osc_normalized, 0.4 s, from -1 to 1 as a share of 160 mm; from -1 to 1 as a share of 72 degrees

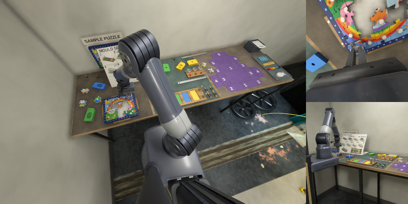R 468 267 54, 0 -1 -100, 1 100 -1, 10. Base. Camera 25 145 732, 46 -7 -89, -15 -99 0

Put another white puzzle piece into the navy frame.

[0.002, 0.002, -0.091, 0.000, 0.000, 0.000, 0.89, 0.000, 0.000, 0.000]
